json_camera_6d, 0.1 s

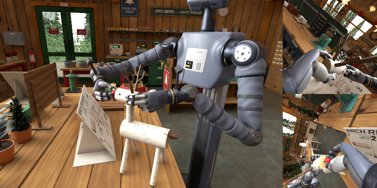R -126 -4 721, 84 20 -50, -48 69 -54, 13, tips 15 32 124, 24 60 125, 7 60 126, -10 43 56, -22 41 51. L -32 13 669, -86 2 52, 50 -25 83, 47, tips 15 -15 124, 24 -77 125, 6 -78 125, -10 -43 56, -22 -42 51. Base. Camera 562, 2 -94 -33
{"right": {"position": [-0.126, -0.004, 0.721], "rotation": [-0.235, -0.697, -0.678, -0.481, 0.689, -0.542], "gripper": 0.013, "thumb": [0.015, 0.032, 0.124], "index": [0.024, 0.060, 0.125], "middle": [0.007, 0.060, 0.126], "ring": [-0.010, 0.043, 0.056], "little": [-0.022, 0.041, 0.051]}, "left": {"position": [-0.032, 0.013, 0.669], "rotation": [-0.144, -0.969, -0.203, 0.497, -0.248, 0.832], "gripper": 0.047, "thumb": [0.015, -0.015, 0.124], "index": [0.024, -0.077, 0.125], "middle": [0.006, -0.078, 0.125], "ring": [-0.010, -0.043, 0.056], "little": [-0.022, -0.042, 0.051]}, "base": [0.000, 0.000, 0.000]}

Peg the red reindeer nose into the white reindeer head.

{"right": {"position": [-0.123, -0.003, 0.720], "rotation": [-0.235, -0.697, -0.678, -0.481, 0.689, -0.542], "gripper": 0.000, "thumb": [0.017, 0.052, 0.117], "index": [0.022, 0.049, 0.121], "middle": [0.006, 0.048, 0.121], "ring": [-0.010, 0.043, 0.056], "little": [-0.022, 0.041, 0.050]}, "left": {"position": [-0.032, 0.013, 0.669], "rotation": [-0.145, -0.968, -0.203, 0.496, -0.249, 0.832], "gripper": 0.032, "thumb": [0.017, -0.047, 0.116], "index": [0.022, -0.060, 0.122], "middle": [0.006, -0.062, 0.121], "ring": [-0.010, -0.043, 0.056], "little": [-0.022, -0.042, 0.051]}, "base": [0.000, 0.000, 0.000]}
